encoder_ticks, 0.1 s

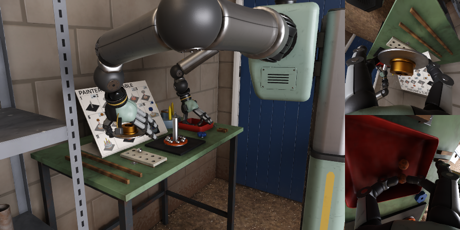R joints 96 37 -130 79 -73 26 -53, 476 -335 21, -39 -1 -92, -92 -3 39, 15, tips 0 -18 129, 23 78 145, 0 15 131, -23 85 142. L joints 115 82 -122 117 -53 21 -27, 468 297 168, 17 -56 -81, 92 38 -7, 98, tips 0 59 145, 23 -82 144, 0 -57 147, -23 -82 144. Torso joints 757. Base. Camera -15 979 425, 42 -87 -24, -90 -43 -1
3141,2464,569,2952,1218,2342,1447,15,0,-18,129,23,78,145,0,15,131,-23,85,142,3353,2981,659,3375,1450,2290,1738,98,0,59,145,23,-82,144,0,-57,147,-23,-82,144,757,0,0,2048

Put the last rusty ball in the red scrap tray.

3136,2464,569,2951,1222,2338,1447,1,0,-12,126,23,78,146,0,6,127,-23,89,141,3355,2981,660,3375,1448,2291,1738,83,0,36,146,23,-83,143,0,-21,144,-23,-83,143,757,0,0,2048
